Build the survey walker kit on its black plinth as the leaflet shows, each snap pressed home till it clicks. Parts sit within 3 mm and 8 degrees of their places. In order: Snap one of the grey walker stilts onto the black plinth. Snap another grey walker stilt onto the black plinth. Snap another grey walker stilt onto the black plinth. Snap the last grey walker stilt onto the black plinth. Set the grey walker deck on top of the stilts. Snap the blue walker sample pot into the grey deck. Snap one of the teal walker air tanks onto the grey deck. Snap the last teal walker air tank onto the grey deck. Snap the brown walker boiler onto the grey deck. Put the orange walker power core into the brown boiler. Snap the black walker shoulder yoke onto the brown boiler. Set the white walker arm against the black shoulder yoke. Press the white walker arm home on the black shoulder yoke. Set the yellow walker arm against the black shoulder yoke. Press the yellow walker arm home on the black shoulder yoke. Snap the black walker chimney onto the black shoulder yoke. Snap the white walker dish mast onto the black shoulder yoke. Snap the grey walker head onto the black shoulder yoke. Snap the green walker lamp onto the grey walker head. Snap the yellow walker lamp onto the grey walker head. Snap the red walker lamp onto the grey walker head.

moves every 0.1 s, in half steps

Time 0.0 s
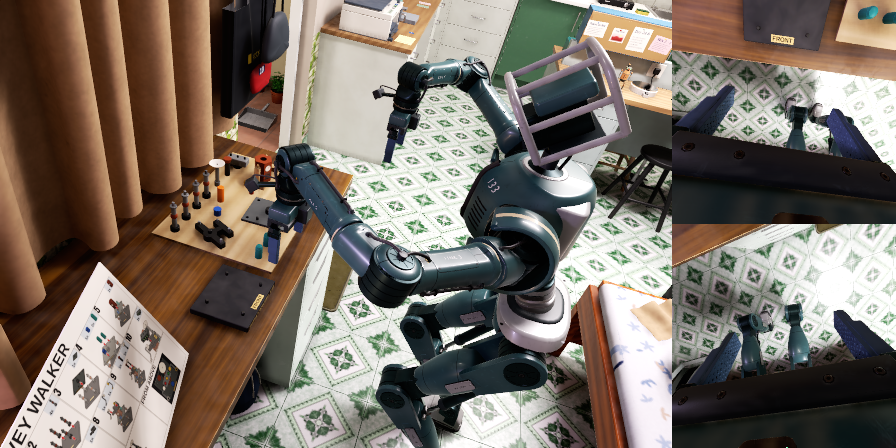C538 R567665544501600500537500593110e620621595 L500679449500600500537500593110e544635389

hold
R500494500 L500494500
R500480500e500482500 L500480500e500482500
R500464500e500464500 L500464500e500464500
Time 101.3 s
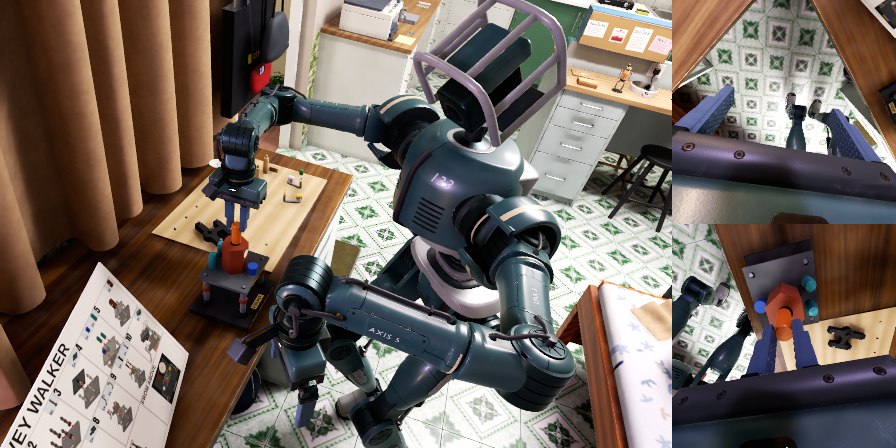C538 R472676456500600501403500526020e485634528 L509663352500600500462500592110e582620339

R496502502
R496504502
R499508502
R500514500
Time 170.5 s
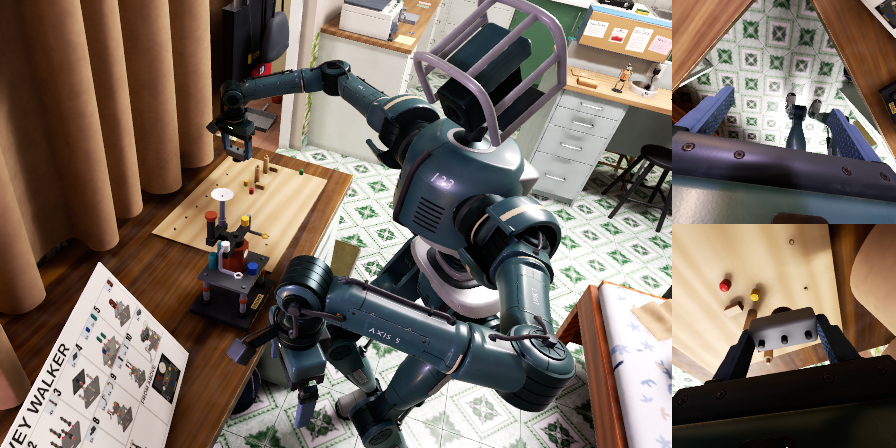C538 R454705582508598516411500545071e522634585 L509663352500600500462500592110e582620339

R515446404500530497500
R515448402500530497500e485484490 Le500502500
R515448399498532499500
R515448402498532499500
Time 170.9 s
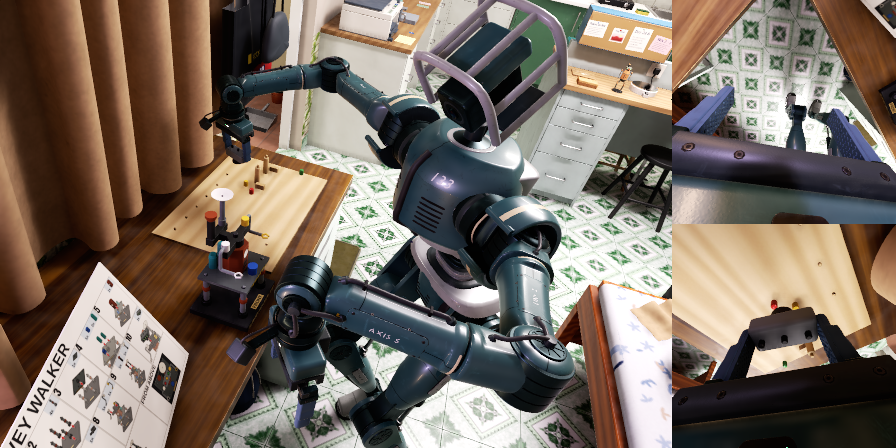C538 R457694561512598514424500565071e520631584 L509663351500600500462500592110e582621339

R515450402498530499500
R514450400498530499500
R514450400500532500500
R515450402500532500500e465474470
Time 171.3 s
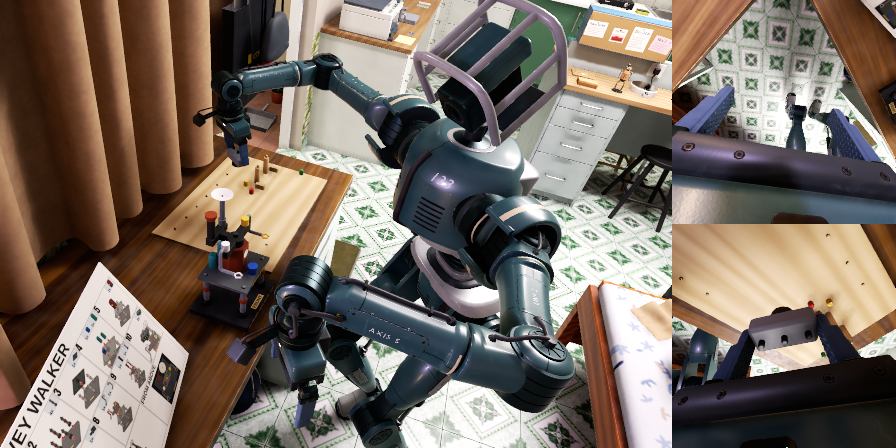C538 R460683540514598512441499580071e514628579 L509663352500600500462500592110e582621339

R514448400498532499500e465472467
R512448402498530499500e461468459
R515450402498530499500
R514448403500532500500
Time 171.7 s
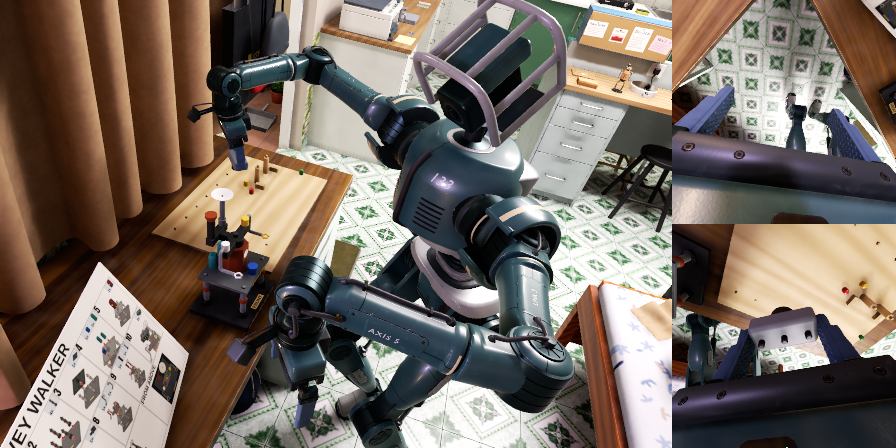C538 R463672518517598508461500592071e506622571 L509663351500600500462500592110e582621339

R514448403500532500500
R512448402498530499500
R514450400498530499500
R514450403500530500500e474462440
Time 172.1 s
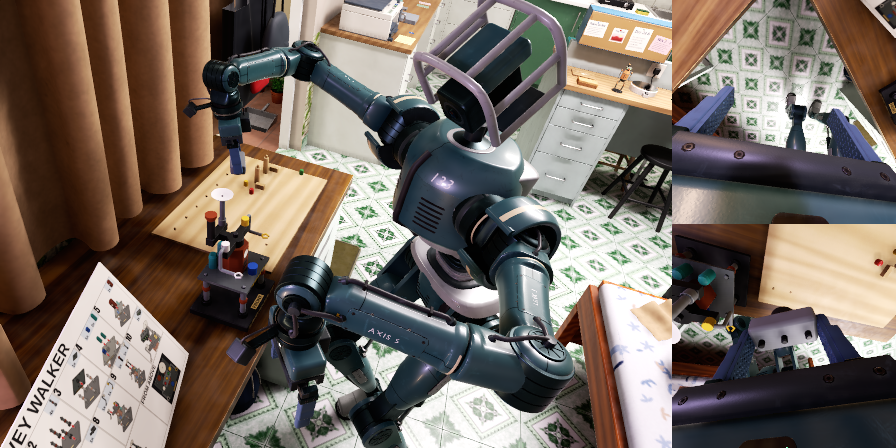C538 R466661497518598504483499598071e498615559 L509663352500600500462500592110e582621339

R512448402499532502500e478460438
R514450400499532502500e480462432
R514456400498532499500e481468428
R514472396498532499500e482474424
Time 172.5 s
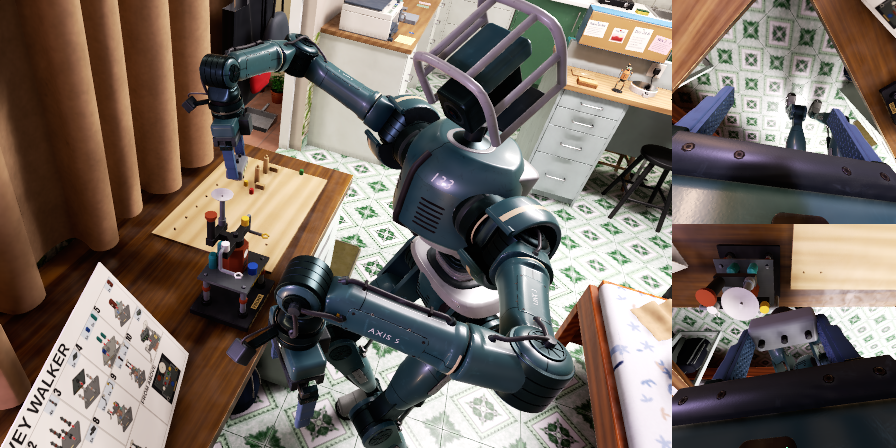C538 R469650475518598499507499600071e493607544 L509663352500600500462500592110e582621339

R514496393500534500500e483484425
R513528405500530500500e484498433
R510556424499524502500
R505580455499514502500
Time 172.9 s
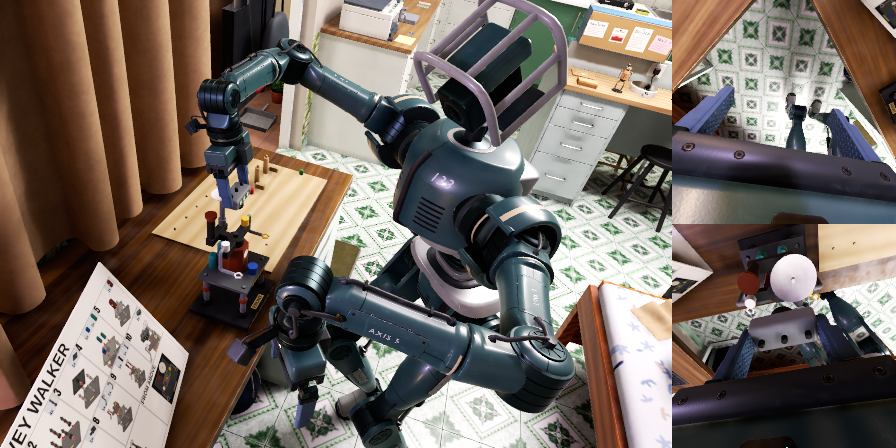C538 R471658456517598496527499596071e490606529 L509663351500600500462500592110e582621339

R501590486
R499576502498502499500
R500554503
R500528500e499506502
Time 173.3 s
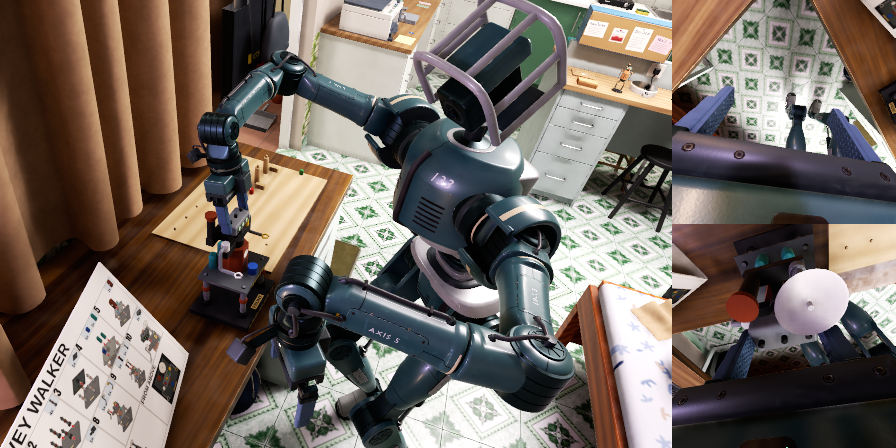C538 R472673456518598495528499596071e488613529 L509663352500600500462500592110e582621339

R500510500
hold
hold
R500500503499498502500
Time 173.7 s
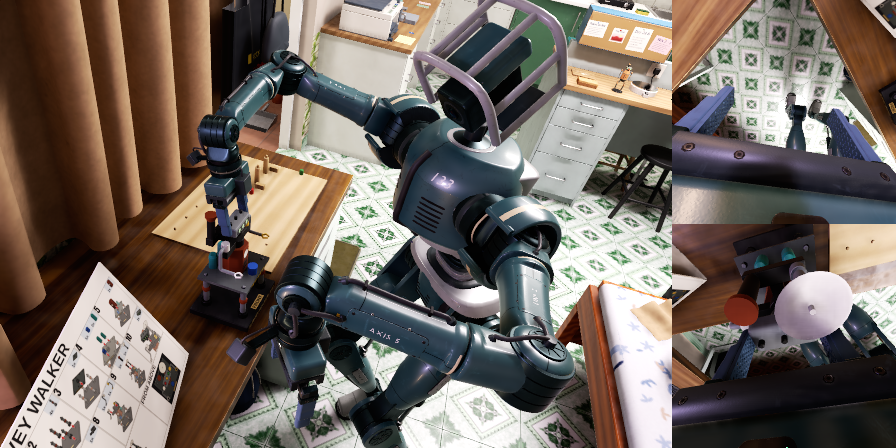C538 R472673456517598495528499596071e488613528 L509663352500600500462500592110e582621339

R500500503
R500502503
R499506502
R500516500
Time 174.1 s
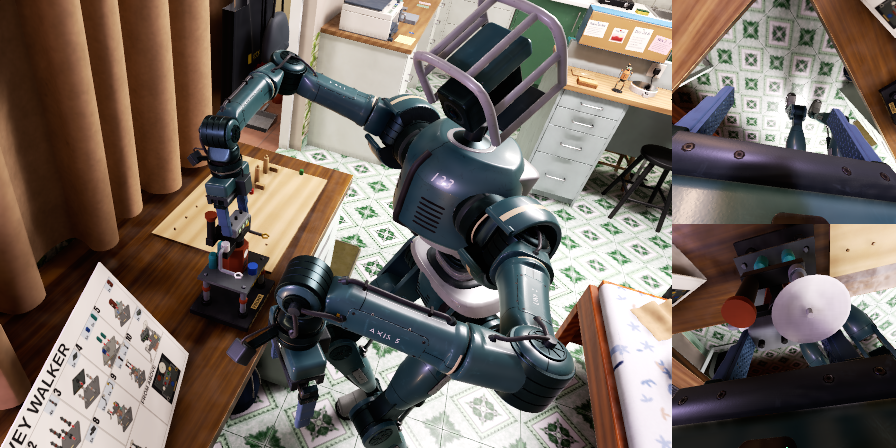C538 R471674456517598495527500596071e488613529 L509663352500600500462500592110e582621339

R500524500
hold
R499514502
hold
hold
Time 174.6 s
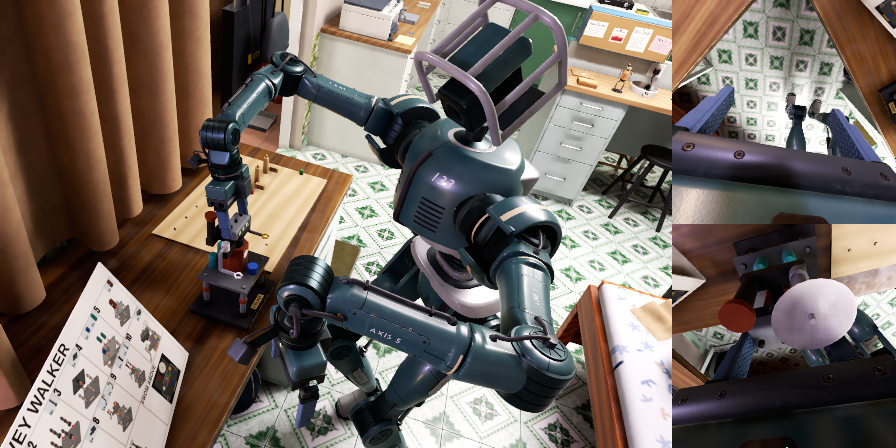C538 R472675456517598495527500596071e487614529 L509663352500600500462500592110e582621339

R499520502
R499526502
R499530502
R499526502
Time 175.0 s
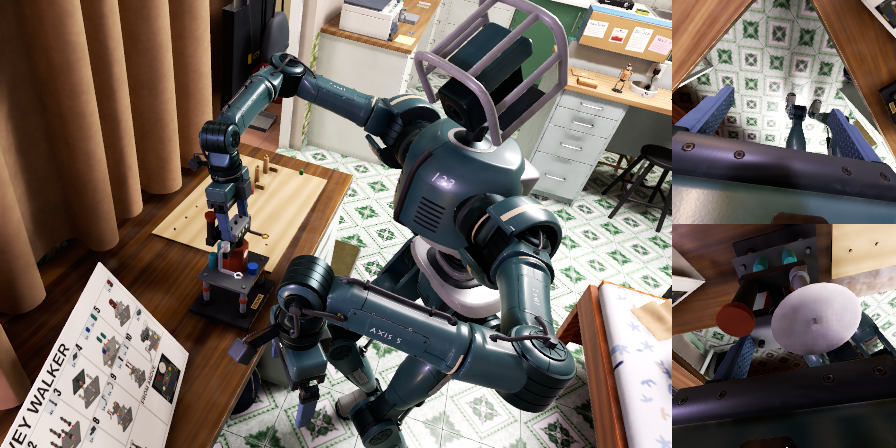C538 R472677456517598495527500596071e487615529 L509663352499600500462500592110e582621339

R499516502
R499508502
R499500502
R500492500
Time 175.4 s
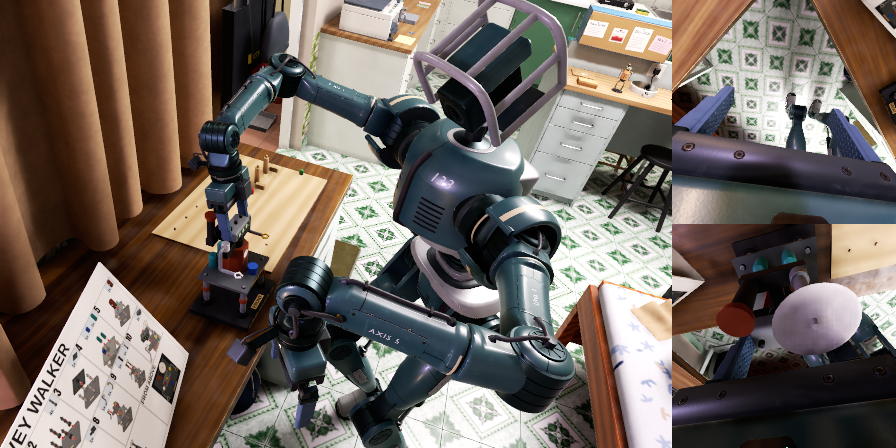C538 R472676456517598495527500596071e487615529 L509663351500600500462500592110e582621339

R500490500
R500492500
hold
hold
R500502500
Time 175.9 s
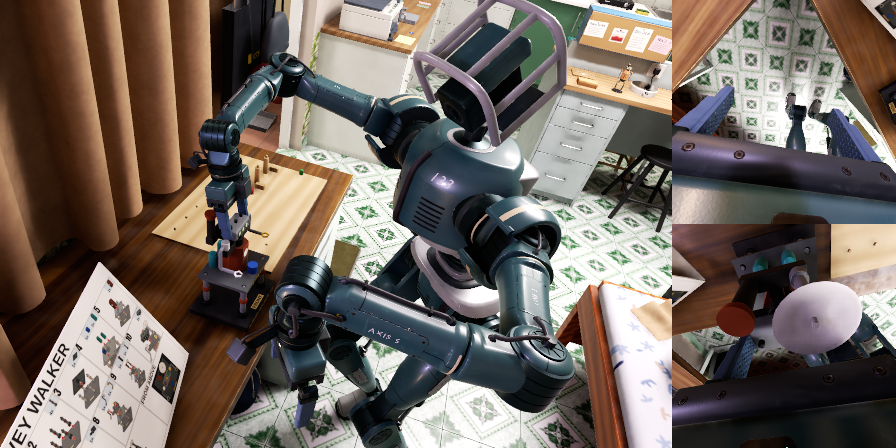C538 R472676456517598495527500596071e487615529 L509663352500600500462500592110e582621339

R500506500500500500510
R500504500500500500507
hold
hold
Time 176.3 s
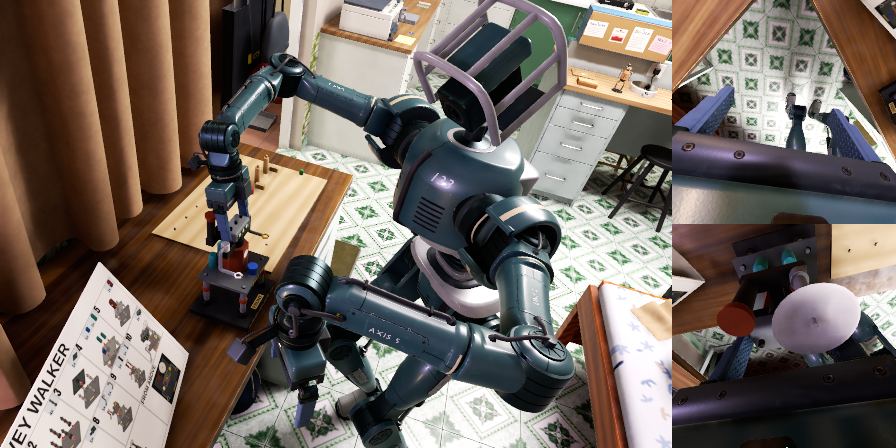C538 R472676456517598495527500596078e487615529 L509663352500600500462500592110e582621339

R500502500
hold
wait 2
R500474500
R500446503e507474501
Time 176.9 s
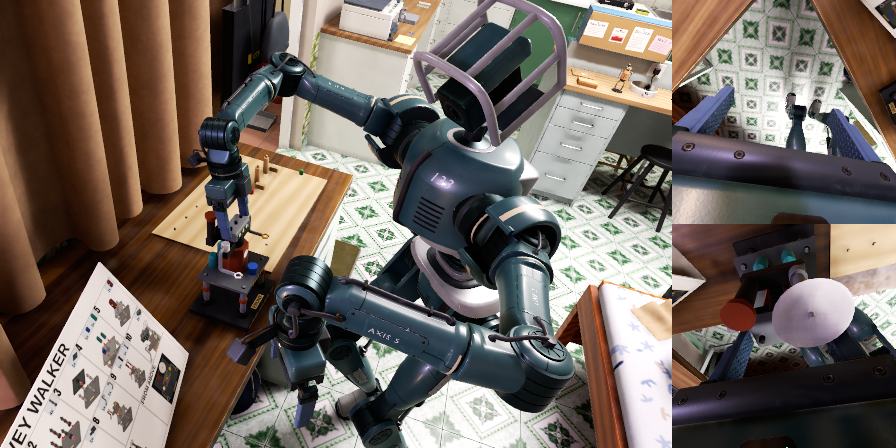C538 R471673456517598495527500596078e487614529 L509663352500600500462500592110e582621339

R502422507e513460506
R505414519502502501500
R511430550502508504500
R519460582503512505460
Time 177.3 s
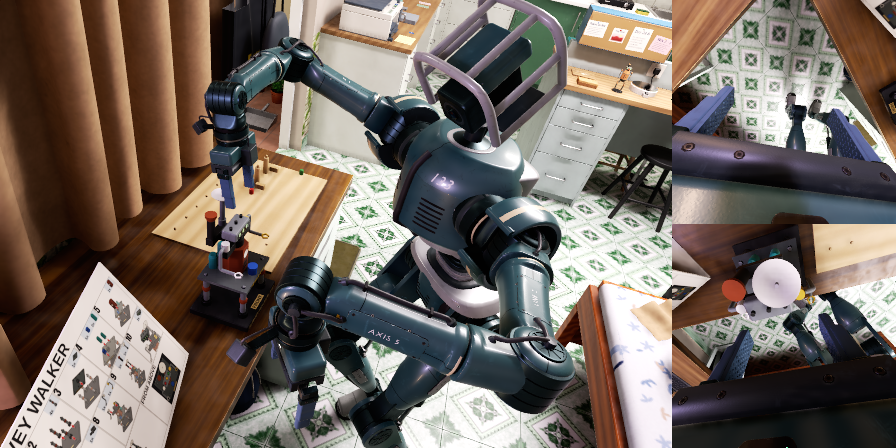C538 R473657464515599495531500595078e491607534 L509663351500600500462500592110e582621339

R522486600502514507460
R524500604502514507460
R524518601503514505461e540518597
R522534600503512505500e545524590
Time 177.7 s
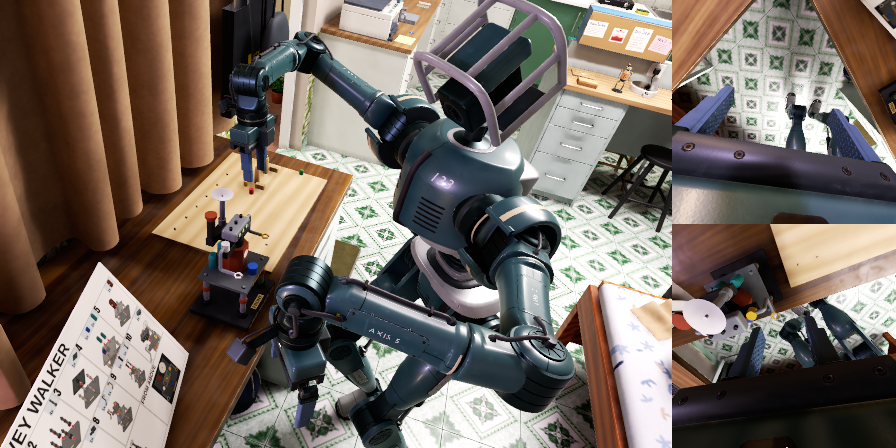C538 R479660488509600495541501591039e501610561 L509663352500600500462500592110e582621339

R520546596503512505500
R521550594505512504500
R521552592505512504500
R521552592503512505500
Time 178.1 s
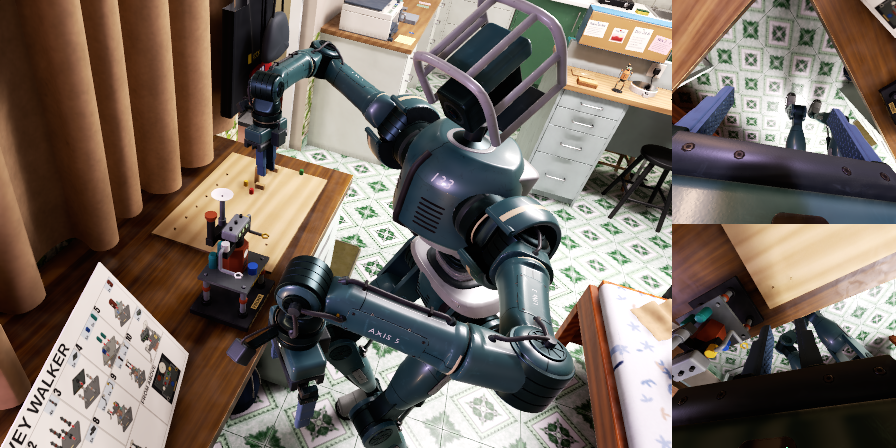C538 R483670506505600497549500587027e510618574 L509663352500600500462500592110e582621339

R521550592503514505500
R521550592505514504500
R520552593505512504500
R520552593506512505500
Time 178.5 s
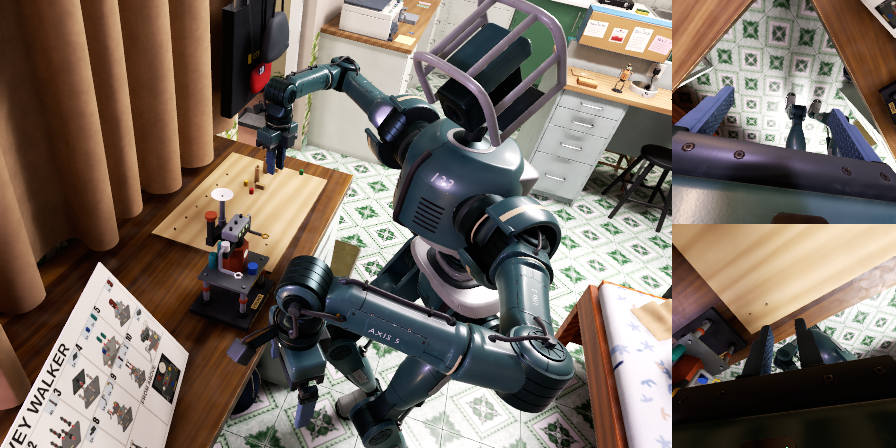C538 R488681526502600499557500582027e526631587 L509663352500600500462500592110e582621339

R521550592506512505500
R523550593503512505500e598560528
R521552594503512505500e600558519
R521550592506512505500e594544511
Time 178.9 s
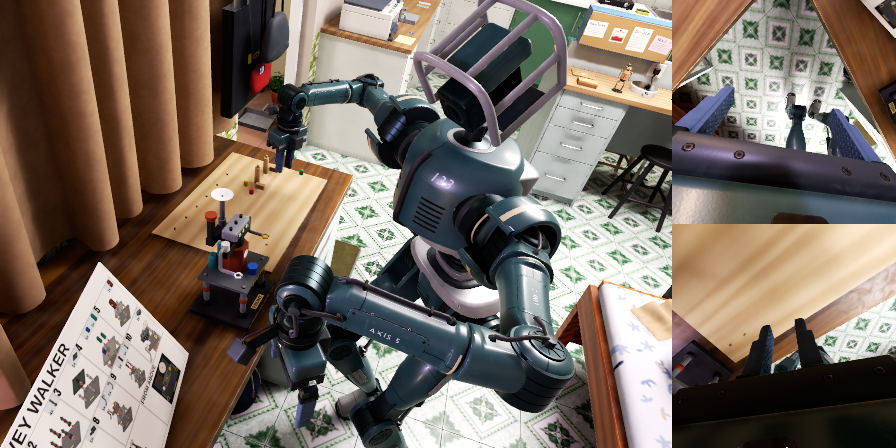C538 R493692546498600502564500577027e547644594 L509663352500600500462500592110e582621339

R521552594506514505500e594536504
R520550593506514505500e588530499
R520550593505512504500e577524493
R521550592505512504500e576516492
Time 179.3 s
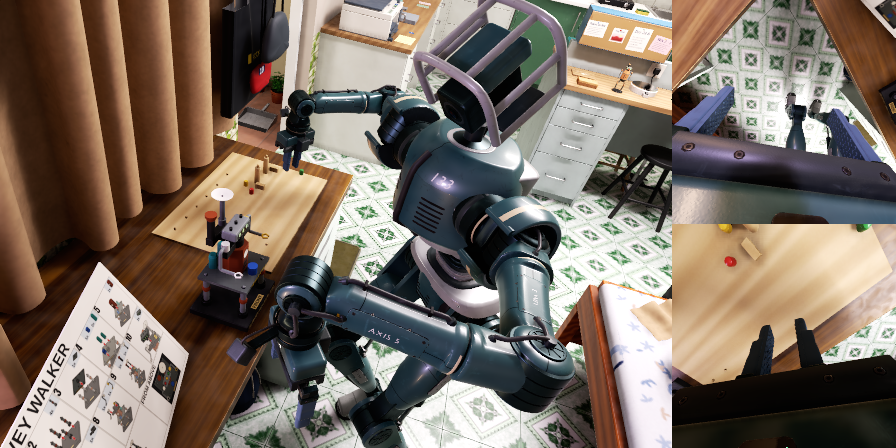C538 R497703566495600505571500570027e566651594 L509663352500600500462500592110e582621339

R523552593506512505500e566510489
R523550593506512505500e554510487
R521550594505512504500e548510488
R520550593505512504500e538512487
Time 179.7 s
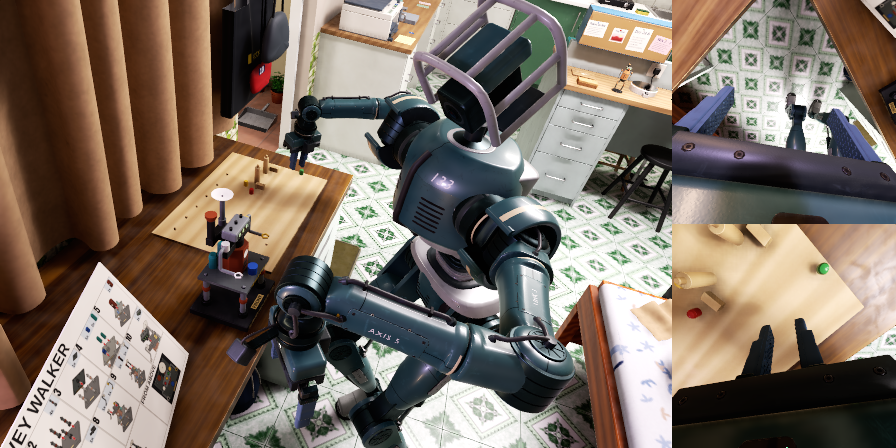C538 R502714587493599509577500564027e579653592 L509663352500600500462500592110e582621339

R521548589506512505500
R520544580506512505500
R515534564504510501500
R509524546504506501500
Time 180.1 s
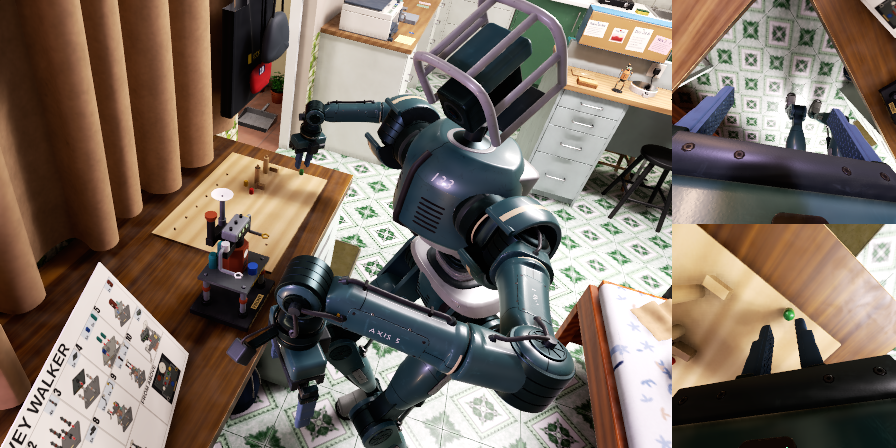C538 R506723602492599513582499558027e584655590 L509663352500600500462500592110e582621339

R504512524
hold
hold
hold
hold
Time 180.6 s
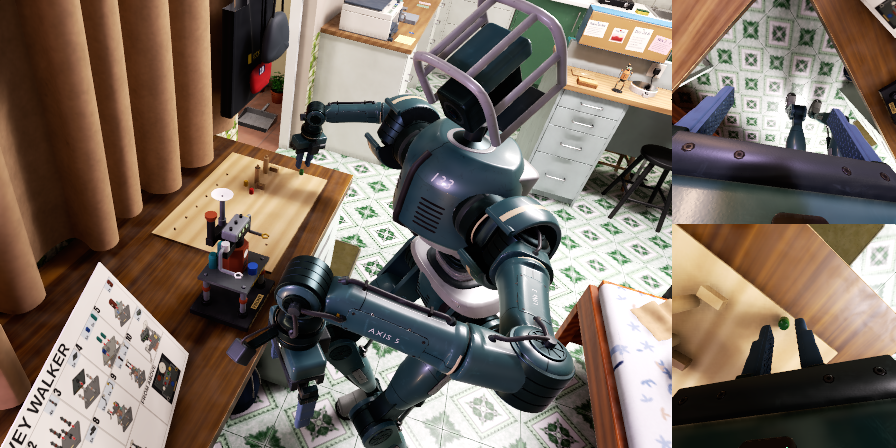C538 R506724604491599514582499557027e584655590 L509663352500600500462500592110e582621339

R498516499
R498532499497500500500e493518497
R497534500
R500526500
